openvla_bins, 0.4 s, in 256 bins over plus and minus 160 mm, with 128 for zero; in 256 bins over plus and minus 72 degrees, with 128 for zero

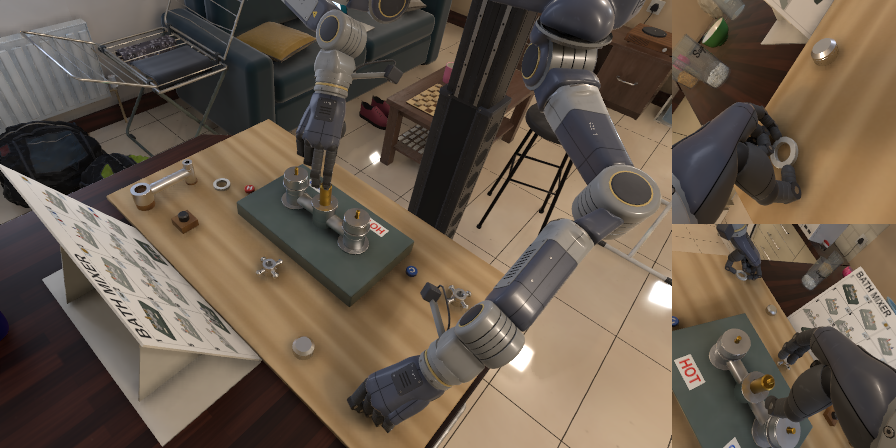R -17 -102 808, -7 68 73, -23 70 -68, 53, tips 15 15 125, 24 83 126, 6 84 126, -10 40 66, -22 39 59. L 75 295 698, -8 68 73, 95 -16 26, 22, tips 16 -21 106, 17 -72 107, 6 -44 72, -10 -40 65, -21 -39 58. Base. Camera 713, 7 -68 -73

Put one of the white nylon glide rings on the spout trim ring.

128 128 128 128 128 128 95 128 129 128 128 122 128 128 122 128 128 128 128 128 128 128 128 128 128 128 128 128 17 128 127 128 128 129 128 128 128 126 128 128 126 128 128 126 128 128 128
